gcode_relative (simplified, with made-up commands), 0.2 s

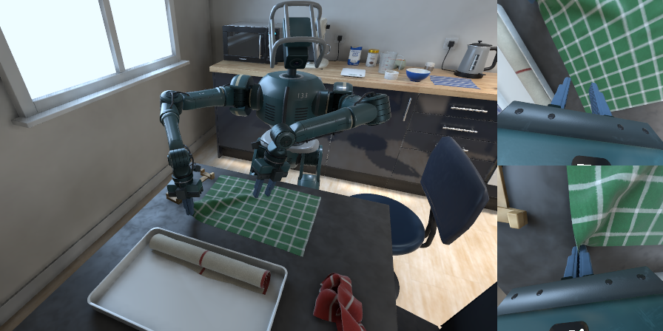R 550 -259 32, 10 11 -99, -14 99 10, 2. L 516 -3 146, 11 -24 -97, -68 69 -25, 36. Base. Camera 1214 147 705, -81 -23 -54, -27 96 0

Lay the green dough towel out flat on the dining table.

T1 G91 G1 X-0.6 Y-3.1 Z-3.6 A6.1 B-0.5 C-12.1 S0.0
